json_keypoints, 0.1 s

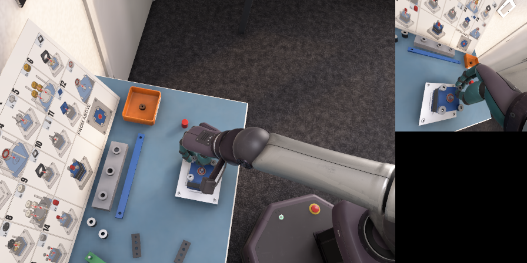R 471 -275 106, 0 1 -100, 63 -78 -1, 7, tips 15 35 124, 23 57 125, 6 58 125, -10 41 56, -22 41 52. Base. Camera 584 14 925, -15 -40 -91, -97 24 6
{"arm": {"points": [471.4, -276.7, 225.9, 462.8, -264.5, 106.0, 480.0, -285.9, 105.8], "thumb": [14.6, 35.0, 123.6], "index": [23.4, 56.9, 125.3], "middle": [5.9, 57.8, 124.7], "ring": [-10.3, 41.4, 56.3], "little": [-21.8, 41.3, 51.5]}, "base": [0.0, 0.0, 0.000]}

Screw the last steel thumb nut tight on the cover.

{"arm": {"points": [472.3, -275.5, 227.3, 469.5, -265.1, 107.4, 473.6, -284.7, 107.3], "thumb": [15.6, 40.5, 121.9], "index": [23.1, 52.7, 124.2], "middle": [5.8, 55.3, 124.1], "ring": [-10.2, 43.3, 55.6], "little": [-21.7, 42.2, 50.7]}, "base": [-0.2, 0.1, 0.000]}
